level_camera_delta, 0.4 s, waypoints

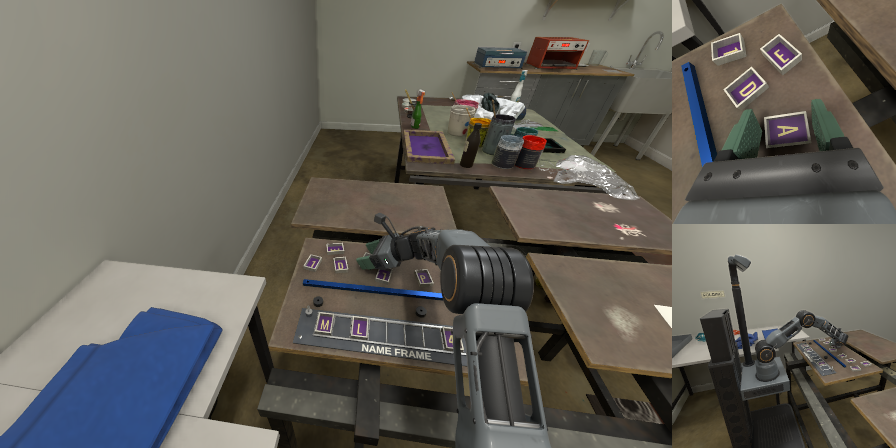R 95 600 625, -73 58 36, 45 0 89, 63. Base. Head 9 37. Camera 628, 0 61 79, 100 0 0

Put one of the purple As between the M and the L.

R500500500500500500494 B500500500 E499500
